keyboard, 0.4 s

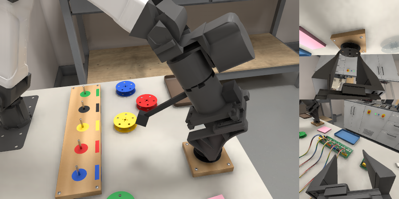R -20 296 -146, 72 35 60, 69 -29 -67, 75. L 108 372 332, 51 84 -18, 32 1 95, 52. Camera 413, -2 61 79, 100 3 0

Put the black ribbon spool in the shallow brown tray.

L> d1 r33 w7 q1 l1 x3
